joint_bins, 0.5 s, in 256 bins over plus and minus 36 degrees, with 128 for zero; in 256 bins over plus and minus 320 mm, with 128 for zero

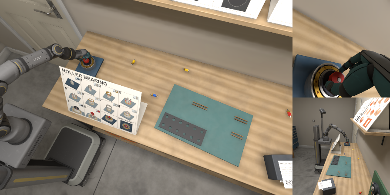R joints 33 31 24 93 -50 30 56, 580 -159 952, 1 1 -100, 82 -57 0, 18, tips 22 21 103, 13 65 105, 6 37 62. Torso joints 543. Base. Camera 165 -773 1871, 32 18 -93, 37 -93 -5

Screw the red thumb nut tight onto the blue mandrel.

127 127 127 129 128 127 128 68 125 126 128 128 127 128 128 128 128 128 128 128 128
